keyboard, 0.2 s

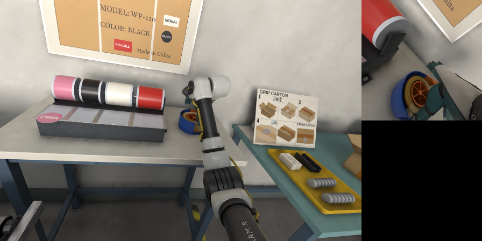R 115 317 664, 5 99 16, -31 -14 94, 96, tips 15 -36 106, 21 129 107, 4 131 108, -13 131 105, -31 125 84. Base. Head -42 16. Camera 384, 9 47 88, 98 -19 0

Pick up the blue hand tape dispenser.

> d1 f17 s1
